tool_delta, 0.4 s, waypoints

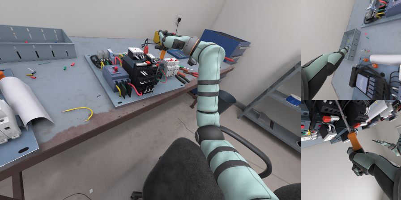R 70 75 503, -42 -25 87, -91 18 -38, 0, tips 54 74 64, 16 34 56, 5 35 62. L -369 84 195, -22 96 -16, 28 -9 -96, 24, tips 47 -87 63, 22 -121 81, 4 -127 89. Base. Head -28 15. Camera 316, 16 65 74, 97 -24 0

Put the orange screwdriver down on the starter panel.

R510484494541505490500t479513489i499503492m500504493 L501498499500501501501t501500500i500500500m500497496 B500500500 E500501
